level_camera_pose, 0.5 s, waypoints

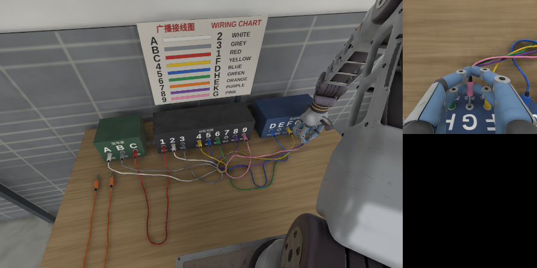R 444 586 533, 2 100 -5, -98 1 -21, 0, tips 18 -1 146, 18 8 146, -18 11 144, -18 -11 144. Base. Head -10 47. Camera 637, 0 73 69, 100 0 0
R611647383502600495402501479000t500500500i500500500m500500500r500500500 B500500500 E500500

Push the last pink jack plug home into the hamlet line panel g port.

R610647390501600497402500479000t500529479i500457469m500464477r500536477
